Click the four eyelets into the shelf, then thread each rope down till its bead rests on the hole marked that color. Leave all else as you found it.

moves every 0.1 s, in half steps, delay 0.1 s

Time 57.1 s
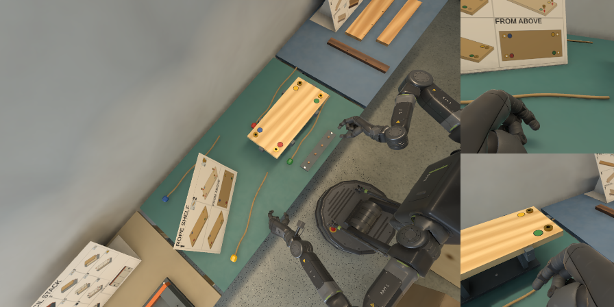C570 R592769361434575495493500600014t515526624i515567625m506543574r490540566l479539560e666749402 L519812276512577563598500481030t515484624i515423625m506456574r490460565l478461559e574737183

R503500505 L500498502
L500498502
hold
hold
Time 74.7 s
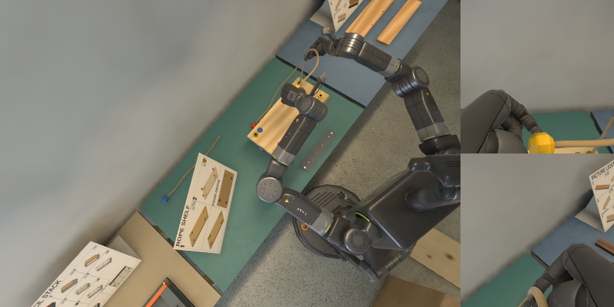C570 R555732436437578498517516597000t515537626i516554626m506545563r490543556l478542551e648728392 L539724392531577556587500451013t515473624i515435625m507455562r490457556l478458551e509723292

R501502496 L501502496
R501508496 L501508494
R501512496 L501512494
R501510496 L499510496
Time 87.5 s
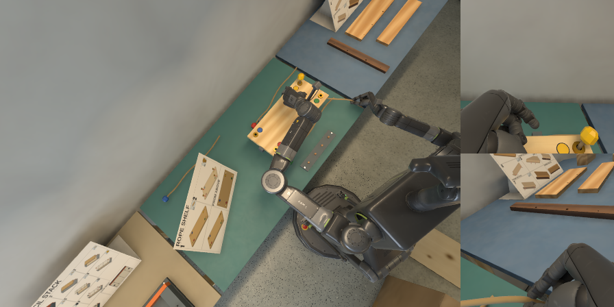C570 R629813423430564532541500591000t515534626i517552626m506545563r490543557l478542551e720790346 L545757409535570562587500451034t515487624i515420625m507457574r490460565l478460558e513743299

Rm500499501 Lr500500501
hold
Ll500500501
Rl501500500
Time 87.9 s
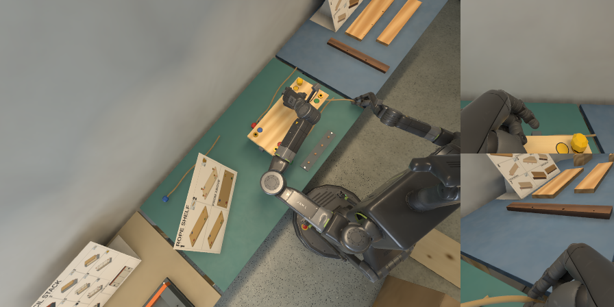C570 R629813423430564532542499591000t515535626i516552626m506544564r490542557l478541552e721789346 L545757409535569563587500451034t515487624i515420625m507457574r490460566l479461559e512743299

hold
L497496497
R498498498
hold
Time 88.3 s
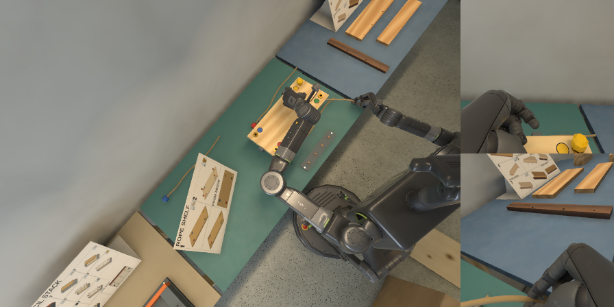C570 R629813423430564532541499591000t515535626i516552626m506544564r490542557l478542552e721789346 L545757409535570563587500451034t515487624i515420625m507457574r490460566l479461560e512743299

L499498496
hold
hold
R484498501t501512496i502492497m500500501r500500501l500500501 L502500469498492500500t500498500i501502500
R472492502t500504498i500501499m500499504r500498503l500500502 L505504438498484498500t500494500i501506500m500500499r500500498l500500499
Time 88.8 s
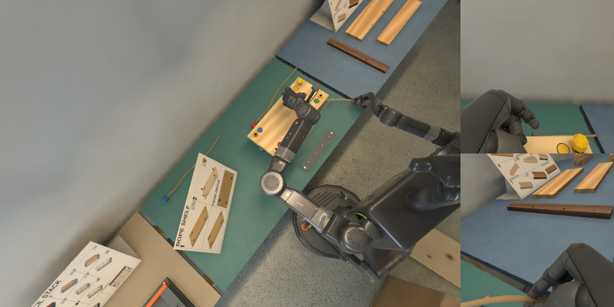C570 R629813423430564532541499591000t515535626i516552626m506544564r490542557l478542552e720790346 L545757408535570563587500451034t515487624i515420625m507457574r490460566l479461560e512743298

R481462498t500495499i499511500m500500506r500498506l501498505 L509506408498476498500t499498500i500502500m499500500r499500500l500501500
R503430493t500493499i498515500m500500506r500499504l501498506 L513508389496472501500t500497500i500503500r499500500e477500468
R513412493t500493499i498516498m500500506r500500503 L517508380494470501500t499500500i500499500m500500501r500500501e482494475
R509412494t500495499i499509499m500500502r500500502l500499503 L517508378494470501500i500499500e488496480
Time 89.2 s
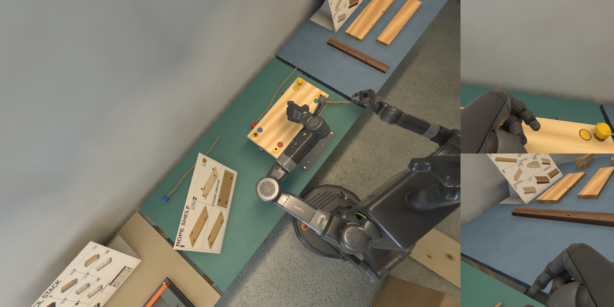C570 R627802423430564532542499591011t515528625i515564625m506544572r490541562l479539558e720787351 L547759387522571567595500469028t515483624i515424625m506457574r490460566l478461560e507744292

R503410497m500500502r500500502 L515508378494468499500e491500486
R500410498i500500501m500500501r500500502 L511510381494468499500e499502496
R496414499m500500502r500500502 L512510387494470499500t501500500e500490502
R494418499i500499500 L516510394494470501500e499426504
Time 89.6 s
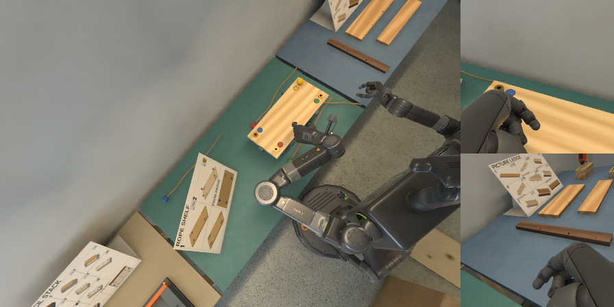C570 R628787423430564532542499591015t515526624i515568625m506544573r490541564l479539559e721781356 L549761366509573568599499488029t514483624i515423625m506457575r490460566l478461560e506744289

R485418499500498498500e483464547 L516516415492470502500e513374514
R475420497497496497500 L511516446494474501500
R477442499 L504510479e517450513
L499506494496496499500e507480505
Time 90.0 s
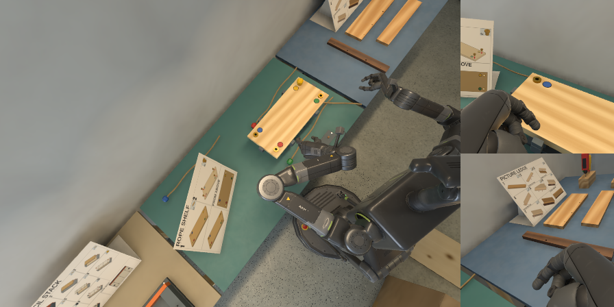C570 R624770423431566530540500592014t515526624i515567625m506544574r490540566l479539559e715774367 L552764351496575566600499506029t515483624i515423625m506457575r490460566l478461560e508726292

R496494499500498500500
hold
hold
hold
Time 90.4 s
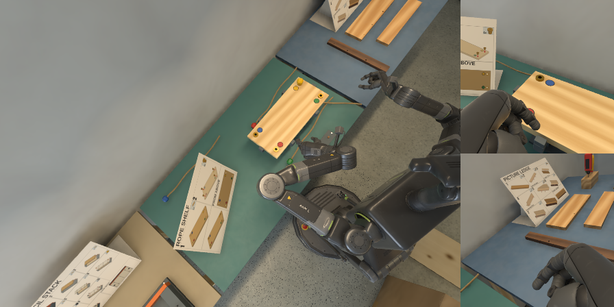C570 R624769423431566530539500592014t515526624i515567625m506544574r490540566l479539559e715774368 L551764351496576565600499507029t515483624i515423625m506457575r490460566l478461560e508725292

hold
R498500498 L500500500
R498500498
hold
hold
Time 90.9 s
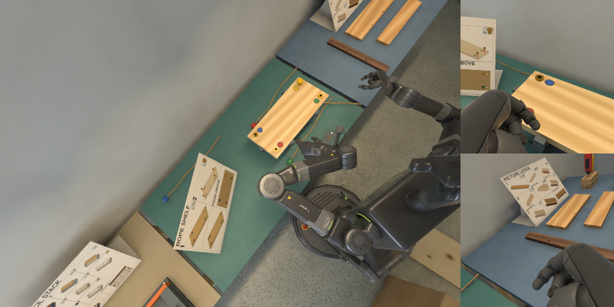C570 R624770423431566530539500592014t515526624i515567625m506544574r490540566l479539559e715774368 L551764352496576565600499507029t515483624i515423625m506457575r490460566l478461560e508725292

R479484498500498498500 L498502498
R463474498499496496500
R467476499501496496500
hold
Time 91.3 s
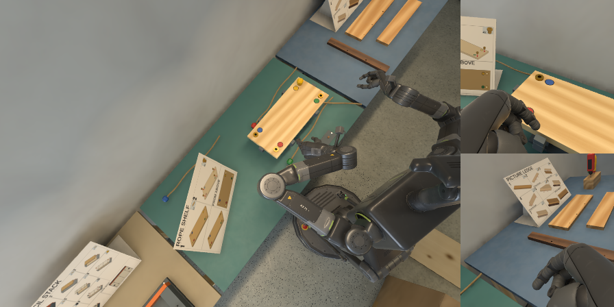C570 R620767423431566529538500592014t515526624i515567625m506544574r490540566l479539559e711775371 L551764352496576565600499507029t515483624i515423625m506457575r490460566l478461560e508725292

R500496498
hold
hold
hold
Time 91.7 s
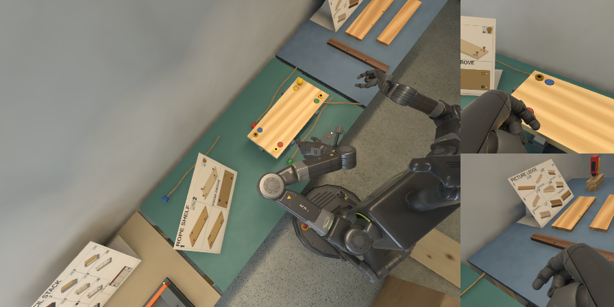C570 R619766423432567528537499593014t515526624i515567625m506544574r490540566l479539559e709775372 L551765352496576565600499507029t515483624i515423625m506457575r490460566l478461560e508725292

hold
R497496495 L497498497
L497498497
hold
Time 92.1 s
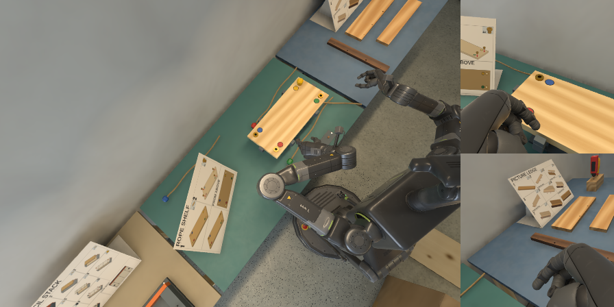C570 R619766422432567528537499593014t515526624i515567625m506544574r490540566l479539559e709775372 L551764352496576565600499507029t515483624i515423625m506457575r490460566l478461560e508725292

hold
R455484499497492495500 L497504497500498500500
R416472498494486491500
R424474498496488493500
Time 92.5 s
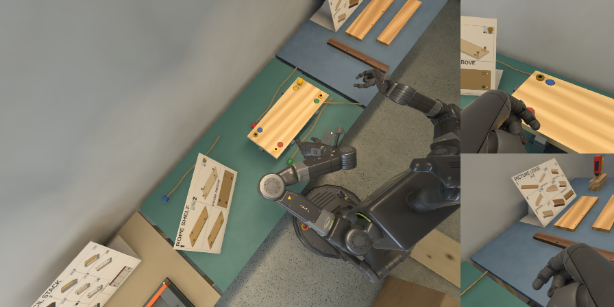C570 R611764422432570524533500594014t515526624i515567625m506544574r490540566l479539559e699775378 L551765351496576565600499507029t515483624i515423625m506457575r490460566l478461560e508726292

R467490497
hold
R505496495 L505498497
hold
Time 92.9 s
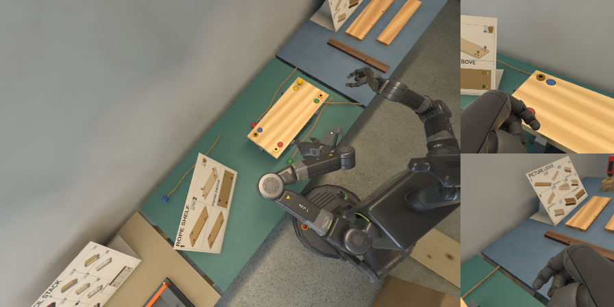C570 R607763422433571522531500595014t515526624i515567625m506544574r490540566l479539559e695775380 L551765351496576565600499507029t515483624i515423625m506457575r490460566l478461560e508726292

hold
hold
B495506507
B486517518
